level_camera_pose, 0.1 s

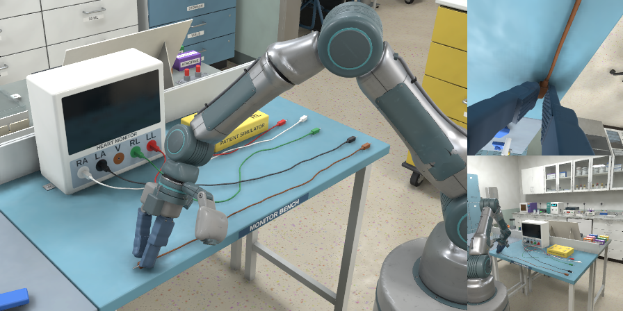R -152 787 918, -33 86 -40, 68 -8 -73, 10. Base. Camera 805, 1 50 86, 100 -3 0
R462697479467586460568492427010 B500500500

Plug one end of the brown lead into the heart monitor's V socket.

R462694479466586461566492426000
